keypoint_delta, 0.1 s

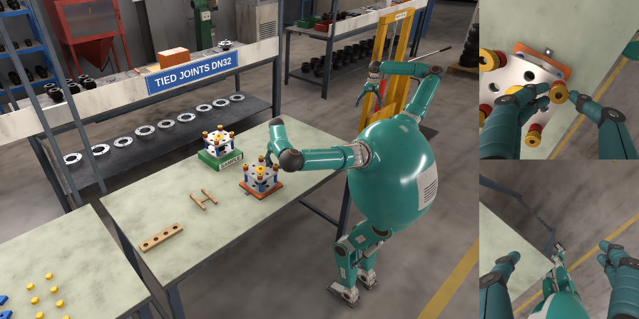R 751 891 1823, 1 100 0, 100 -1 -3, 121, tips 0 -70 145, 12 68 146, -12 68 147. L 138 970 1332, 0 100 1, 90 0 -45, 28, tips 0 23 145, 12 -23 147, -12 -22 146. Base. Camera 1111, -3 57 82, 100 5 0

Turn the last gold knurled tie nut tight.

R500500500505500500496500500t500500500i500499500m500500500 L501500501508500523489500476t500502500i500499500m500499500 B500500500
